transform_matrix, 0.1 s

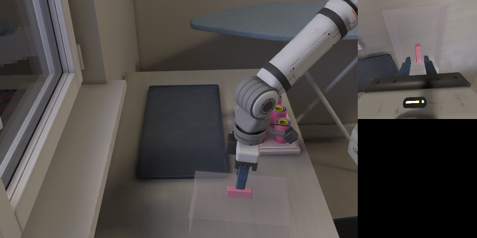R 583 168 132, 9 -2 -100, 26 97 0, 35. Camera 796 889 821, -8 -82 -57, -99 13 -4
matrix: -0.962 0.259 0.087 0.583 0.257 0.966 -0.024 0.168 -0.091 -0.001 -0.996 0.132; gripper: 0.035

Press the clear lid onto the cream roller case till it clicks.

matrix: -0.962 0.258 0.089 0.582 0.257 0.966 -0.023 0.168 -0.092 0.001 -0.996 0.130
